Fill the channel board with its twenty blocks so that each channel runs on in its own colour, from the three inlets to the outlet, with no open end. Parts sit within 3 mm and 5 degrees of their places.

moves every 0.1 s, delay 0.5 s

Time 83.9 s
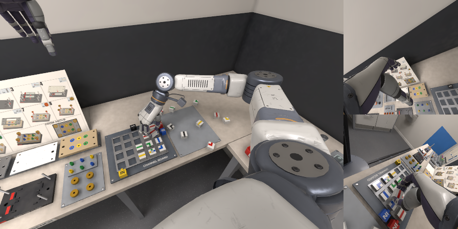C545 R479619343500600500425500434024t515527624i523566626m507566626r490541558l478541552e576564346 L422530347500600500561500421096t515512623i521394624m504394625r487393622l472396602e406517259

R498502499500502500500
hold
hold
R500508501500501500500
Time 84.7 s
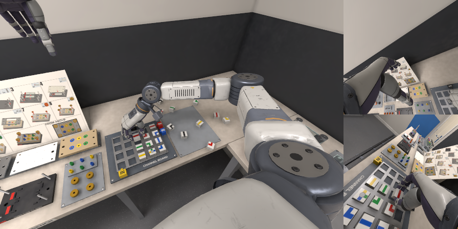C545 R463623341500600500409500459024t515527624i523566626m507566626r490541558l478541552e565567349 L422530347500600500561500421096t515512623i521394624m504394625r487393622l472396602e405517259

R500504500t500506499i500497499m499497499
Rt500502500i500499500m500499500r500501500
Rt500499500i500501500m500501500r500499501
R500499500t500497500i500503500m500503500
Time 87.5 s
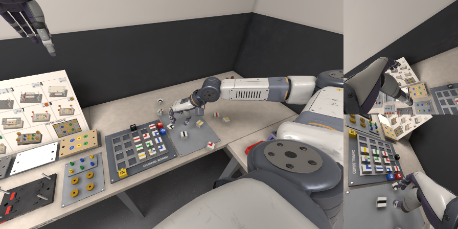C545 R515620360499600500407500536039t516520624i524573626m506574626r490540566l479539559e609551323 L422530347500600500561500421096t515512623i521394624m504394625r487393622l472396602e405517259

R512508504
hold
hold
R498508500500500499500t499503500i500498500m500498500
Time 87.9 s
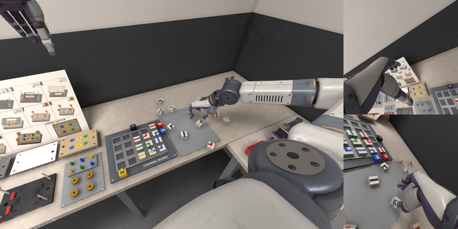C545 R535622367499600500422500563039t516520624i524573626m506574626r490540566l479539559e618545311 L422530347500600500561500421096t515512623i521394624m504394625r487393622l472396602e405517259

R497514500t500504499i500497499m500497499
R497516500t500505500i500494500m500494500
R499513500t500504500i500494500m500494500
Rm500495500
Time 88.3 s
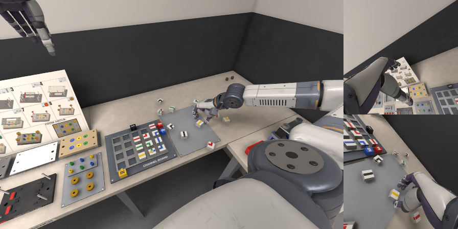C545 R539625368499600500429500570039t516520624i524573626m506574626r490540566l479539559e619544309 L422530347500600500561500421096t515512623i521394624m504394625r487393622l472396602e405517259

R500503500t500504500i500494500m500494500
Rt500499500i500499500m500499500
Rt500504499i500498499m500498499r500500499
Rt500508498i499497498m500498498r500500497l501501498
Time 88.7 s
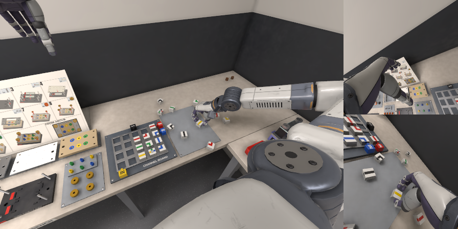C545 R539630368500600500429500571030t516524624i524569626m506569626r490540566l479539559e618545311 L422530347500600500561500421096t515512623i521394624m504394625r487393622l472396602e405517259

Ri499497499
Ri499496500m500496499r500500497l501500497
R500492500t501507499r500500497l500500498
R500478500i500496499l500500498
R494468496500501500500r500500497l500500498
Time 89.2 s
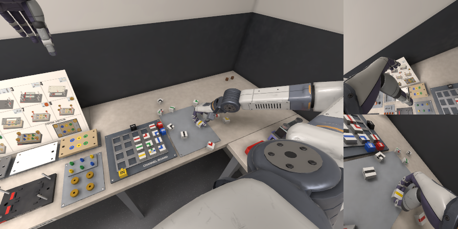C545 R539631368500600500429500570025t515525624i524565625m507565625r490540565l479539559e618545312 L422530347500600500561500421096t515512623i521394624m504394625r487393622l472396602e406517259

R484467489500503500500
R471477480500505500500r500501498l500501498
R458488473500506500500
R450497468500506500500
R447500466500506500500m499497499r500501499l500501499
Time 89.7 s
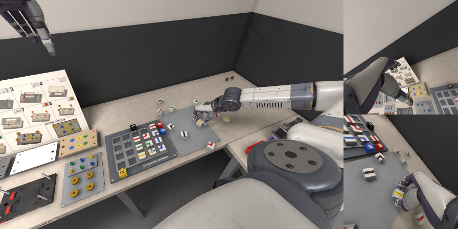C545 R539628368500600500429500571024t515526624i523565626m507565625r490540561l479539556e618544311 L422530347500600500561500421096t515512623i521394624m504394625r487393622l472396602e405517259

R447500466500507500500
R448500466500507500500
R448500466500507500500e451523548
R448500465500506500500e441524547
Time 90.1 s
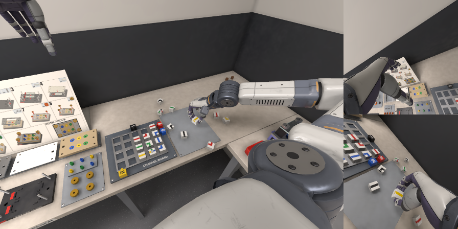C545 R529619362500600500433500574024t515526624i524565625m507565625r490541559l479540553e618545312 L422530347500600500561500421096t515512623i521394624m504394625r487393622l472396602e405517259

R448500466500506500500
R447500465499506500500
R447501465500507500500
R448501466500507500500
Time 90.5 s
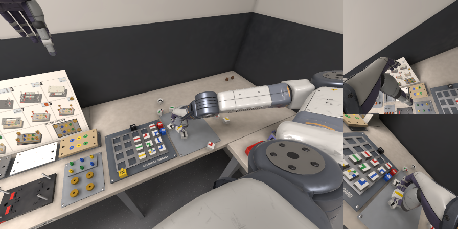C545 R509619349500600500440500580024t515526624i524565625m506565625r490541558l478541552e606553327 L422530347500600500561500421096t515512623i521394624m504394625r487393622l472396602e405517259

R450504466500507500500e415524513
R454507469500506500500e424520505
R462510474500505500500e438518498
R472511481500505500500e455516495
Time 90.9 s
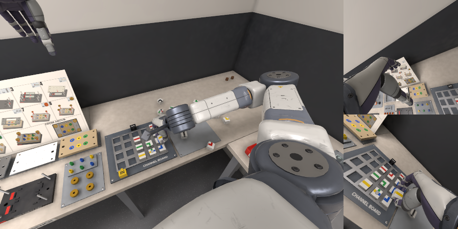C545 R489618335500600500446500584024t515526624i524565625m506565625r490541558l478541552e581563343 L422530347500600500561500421096t515512623i521394624m504394625r487393622l472396602e405517259

R483509488
R492505494
hold
hold
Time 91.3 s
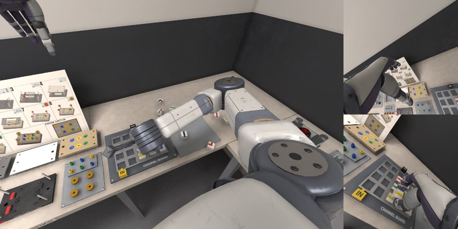C545 R470620322500600500455500589024t515526624i524565625m506565625r490541558l478541552e549572349 L422530347500600500561500421096t515512623i521394624m504394625r487393622l472396602e406517259

hold
R500508501
R499516502
R500518502500501500500
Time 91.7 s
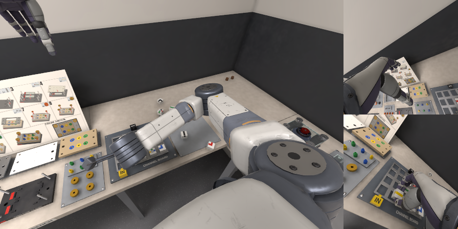C545 R462623317500600500459500591024t515526624i524565625m506565625r490541558l478541552e537577348 L422530347500600500561500421096t515512623i521394624m504394625r487393622l472396602e406517259

R500514501
R500508500
R500504500t500506499i499497500m500498500r500501499
Rt500502500i500499500m500499500r500501500
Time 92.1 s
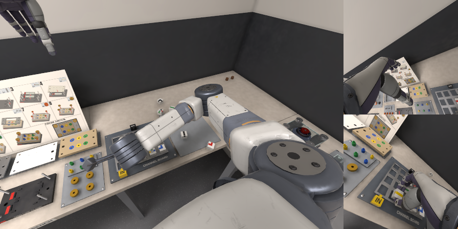C545 R462625317500600500458500591024t515526624i524565625m506565625r490541558l478541552e537577348 L422530347500600500561500421096t515512623i521394624m504394625r487393622l472396602e406517259

R500500500t500499500i500501500m500501500r500499500
Rt500497500i500503500m500503500r500499500
Rt500497500
hold
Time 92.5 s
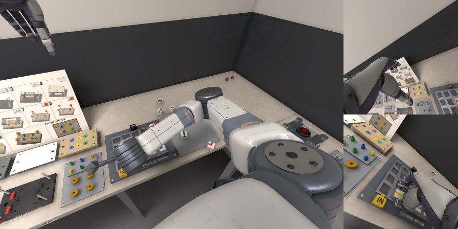C545 R462629317500600500459500591024t516526624i524565625m506565625r490541558l478541552e537580347 L422530347500600500561500421096t515512623i521394624m504394625r487393622l472396602e406517259

Rt500501500i500502500m500502500r500500503l500500502
Rt500501500r500499504l500500503
R500494500l501498505
R500482500
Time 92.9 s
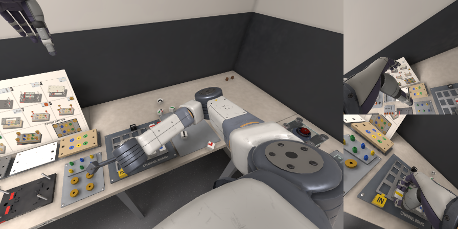C545 R462630317500600500459500591029t515523624i524567626m506567626r490541558l478541552e537580346 L422530347500600500561500421096t515512623i521394624m504394625r487393622l472396602e406517259

R503474506500498500500t500497500i500504500m500504500r500500502l500500502e505483506
R509474517499495500500r500500502l500500502e523476509
R516481532497492500500r500500502
R523490544496490501500r500500502
R527497552496488501500r500500502
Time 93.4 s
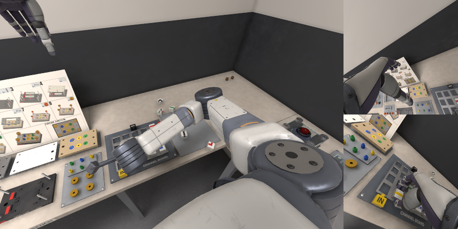C545 R462629317500600500459500591031t515523625i524569626m506570626r490540561l478541555e537580347 L422530347500600500561500421096t515512623i521394624m504394625r487393622l472396602e406517259

R529499555496488501500l500500501
R528500555497488500500
R528500554497489500500
R527500554497489500500e541482487
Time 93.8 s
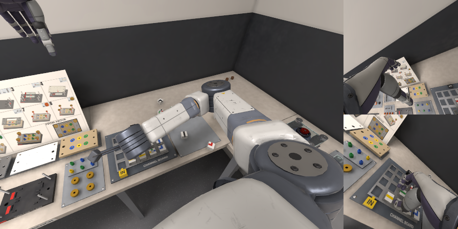C545 R465620323500600499454501589038t515521625i524573626m506573626r490540564l479540559e545573350 L422530347500600500561500421096t515512623i521394624m504394625r487393622l472396602e406517259

R528499555496489500500e533482488
R527499555496489500500
R528500555497488500500
R528501555497488500500
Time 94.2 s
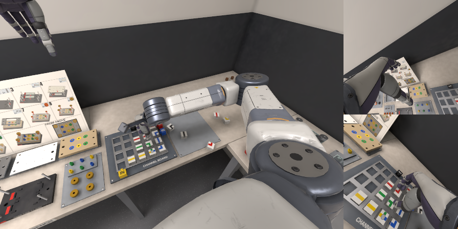C545 R475620343500600493441506581038t515520625i524573626m506574626r490540565l479539560e571565347 L422530347500600500561500421096t515512623i521394624m504394625r487393622l472396602e405517259

R527501554497488500500
R526505552497489499500
R524510548497488499500
R520514540497489499500
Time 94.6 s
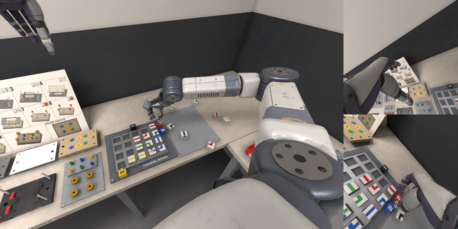C545 R485619364502599488430510571038t515520625i524573626m506574626r490540566l478539560e584559343 L422530347500600500561500421096t515512623i521394624m504394625r487393622l472396602e406517259

R515516530498491499500
R509512518499493499500
R504507508
hold
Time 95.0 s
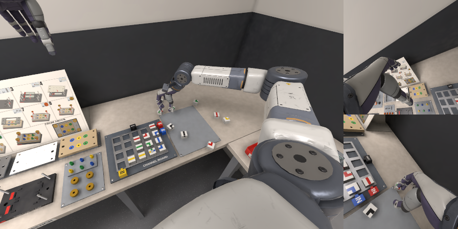C545 R496619385504599484420513559038t515520625i524573626m506574626r490540566l478539560e586558342 L422530347500600500561500421096t515512623i521394624m504394625r487393622l472396602e406517259

hold
hold
R500507498t500501499i500498499m500498499
R501514496t500506499i500496499m500496499r500500499l500500499
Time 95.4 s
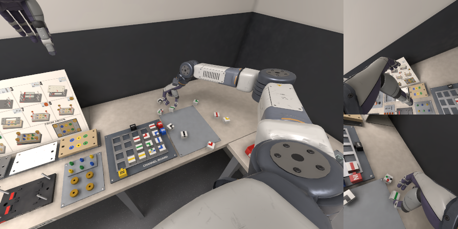C545 R502625397507598481414516548038t515520625i524573626m506574626r490540566l478539560e582561343 L422530347500600500561500421096t515512623i521394624m504394625r487393622l472396602e406517259

R501517495t500505500i500494500m500494500r500500501l500499500
R501513497500500501500i500496500
Rt500502500i500496500m500495500
R500503500t500503500i500495500m500494500
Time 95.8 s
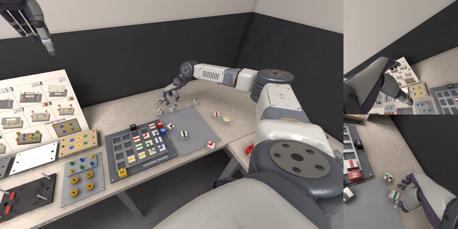C545 R502625398508598482413516547038t515520625i524573626m506574626r490540566l478539560e581561344 L422530347500600500561500421096t515512623i521394624m504394625r487393622l472396602e406517259

Rt500501500
Ri499500500m500499499
Rt500506498i499499499m500498498r500500498l501501499
Rt500509498r500500497l501501497
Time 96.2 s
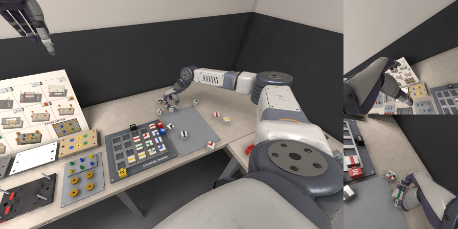C545 R503631396507598482413515547028t515525624i524568625m506568626r490540566l478539560e582563343 L422530347500600500561500421096t515512623i521394624m504394625r487393622l472396602e406517259

Ri500497499m500496499
R500492500t500507499r500500497l500500497
R500478500r500500497e503490500
R496467494500497500500l500500498e504486500
R489466483501492500500r500500497l500501498
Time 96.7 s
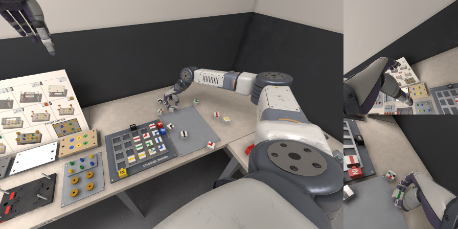C545 R503631396507598482413515547025t515526624i523566625m506565625r490540565l479539559e582563343 L422530347500600500561500421096t515512623i521394624m504394625r487393622l472396602e406517259

R479475469503486501500
R471487457503483502500r499501498l500501498
R466497449503481502500
R465500446503481502500
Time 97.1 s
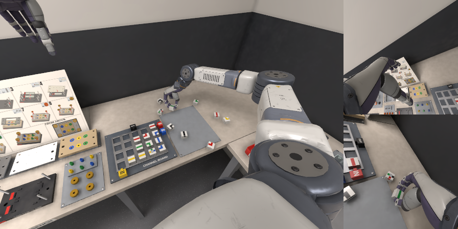C545 R503627396507598482413515547025t515526624i524566625m506565626r491540562l479539556e582562343 L422530347500600500561500421096t515512623i521394624m504394625r487393622l472396602e406517259

R464500446503481503500r500501499l500501499e492501504
R464500446503482503500
R465500446502482503500
R465500446502481503500
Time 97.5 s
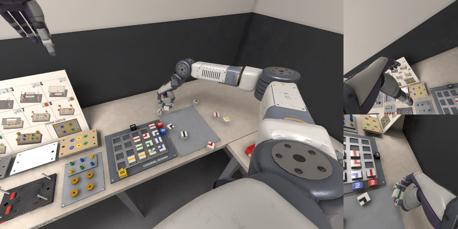C545 R495619384509599486406513531025t515526624i524566625m506565626r490540559l479541553e583559343 L422530347500600500561500421096t515512623i521394624m504394625r487393622l472396602e405517259

R465500446502481504500
R465501446502481504500
R466503448502481504500e470506509
R469507452501481504500e469509507
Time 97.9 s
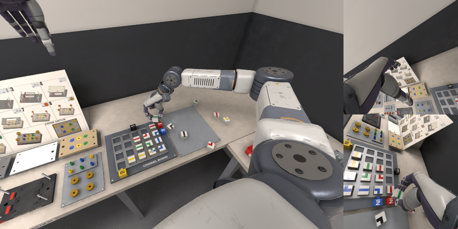C545 R481618363508599493401509507025t515526624i524566625m506565626r490541558l478542552e580560344 L422530347500600500561500421096t515512623i521394624m504394625r487393622l472396602e405517259

R474510460501483504500e472509505
R481512470501486503500
R489509482501490502500
R495505492
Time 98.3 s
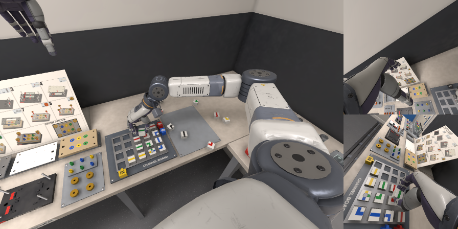C545 R468619342505600498402504482024t515526624i524566625m506565626r490541558l478542552e572563347 L422530347500600500561500421096t515512623i521394624m504394625r487393622l472396602e406517259

hold
hold
hold
R501508500
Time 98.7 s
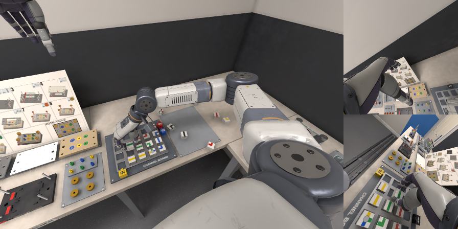C545 R458623328501600500408501461024t515526624i524566625m506565626r490541558l478542552e561567349 L422530347500600500561500421096t515512623i521394624m504394625r487393622l472396602e406517259

R501515499
R501518499
R500513500
R499508501
Rt500505499i500498500m500497499r500501499
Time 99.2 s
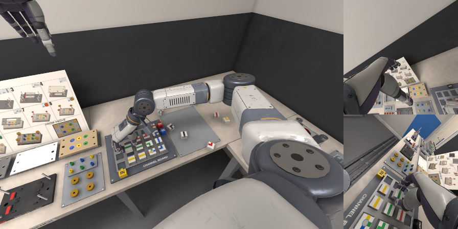C545 R457624327500600500409500459024t515526624i524566625m506565626r490541558l478542552e559568350 L422530347500600500561500421096t515512623i521394624m504394625r487393622l472396602e405517259

R500502500t500502500i500499500m500499500r500501500
R500500500t500499500i500501500m500501500r500499500
Rt500497500i500503500m500503500r500499500
hold
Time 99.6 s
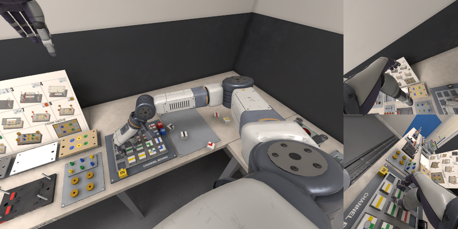C545 R458629327500600500409500459024t515526624i524566625m506565626r490541558l478542552e559570349 L422530347500600500561500421096t515512623i521394624m504394625r487393622l472396602e405517259

hold
hold
R501500500t500498500
R501494500t500497500
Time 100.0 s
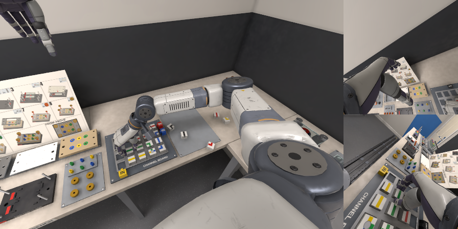C545 R458630327500600500409500459026t515525624i524567625m506567626r490541558l478542552e559571349 L422530347500600500561500421096t515512623i521394624m504394625r487393622l472396602e405517259

R501483500
R506474503500497500500t500494501i500504500m500505500r500500502l500499502
R517473507500492500500t500497500r500498503l500498504
R532481513500487500500r500499505l500500503
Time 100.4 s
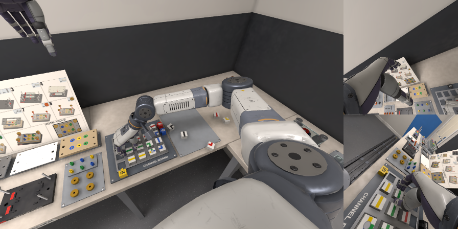C545 R458630327500600500409500459029t515525624i524569625m506569626r490541558l478542552e559571349 L422530347500600500561500421096t515512623i521394624m504394625r487393622l472396602e405517259

R546490518500484500500r500500504l501499504
R555497522500483500500r500501503l501499503
R558500524500482500500r500501503l501499503
R557501524499482499500r500500502e536490487
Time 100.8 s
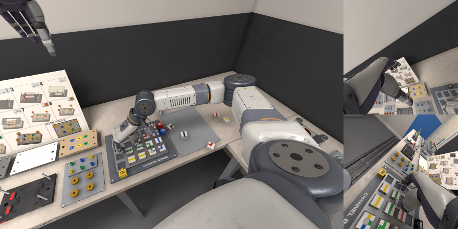C545 R459623327500600501410500457036t515520624i524571625m506571626r490541559l478541553e560568349 L422530347500600500561500421096t515512623i521394624m504394625r487393622l472396602e405517259

R557501523499482499500r500500502e532489487
R557500523500482499500e528489487
R557500524500482500500
R558500524500482500500
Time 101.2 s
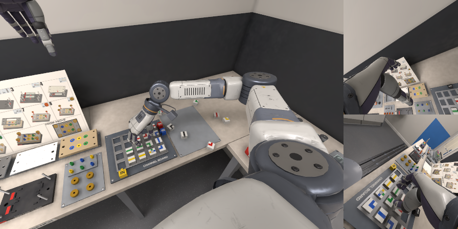C545 R476619334500600501420500439038t515520624i524573625m506574626r490540564l479539558e573565347 L422530347500600500561500421096t515512623i521394624m504394625r487393622l472396602e405517259

R558501524500482499500
R558501524500482499500
R556501524500482499500
R557501524500482499500
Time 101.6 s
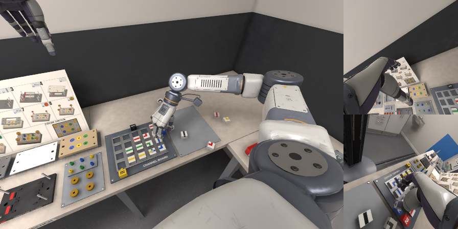C545 R498619343500600501437500422038t515520624i524573625m506574626r490540566l479539559e586561341 L422530347500600500561500421096t515512623i521394624m504394625r487393622l472396602e406517259

R558500523500482499500
R558500524500482499500
R557500524500482499500
R557501524500482499500
